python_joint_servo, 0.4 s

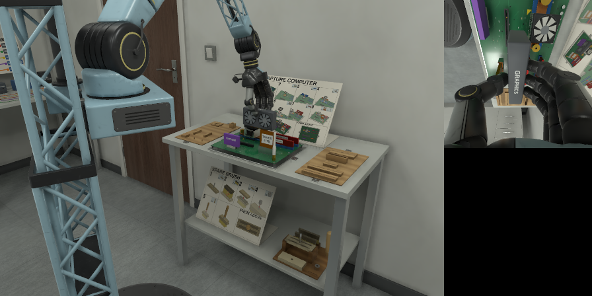R joints -38 43 -10 106 -11 30 13, 653 283 180, 14 -16 -98, 89 46 5, 26, tips 0 -28 175, 30 21 177, 0 21 178, -30 21 178. Torso joints 647. Base. Camera -48 -911 570, 37 85 -38, 91 -41 -2
arm.servo_j([-0.663, 0.745, -0.169, 1.856, -0.192, 0.522, 0.230])
arm.gripper.move(0.026)
arm.move_thumb(0.000, -0.028, 0.175)
arm.move_index(0.030, 0.021, 0.177)
arm.move_middle(0.000, 0.021, 0.178)
arm.move_ring(-0.030, 0.021, 0.178)
torso.move(0.647)
base.move(0.000, 0.000, 0.000)

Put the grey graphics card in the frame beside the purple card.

arm.servo_j([-0.776, 0.824, -0.187, 1.899, -0.185, 0.423, 0.343])
arm.gripper.move(0.011)
arm.move_thumb(0.000, 0.000, 0.163)
arm.move_index(0.030, 0.006, 0.172)
arm.move_middle(0.000, 0.005, 0.172)
arm.move_ring(-0.030, 0.006, 0.172)
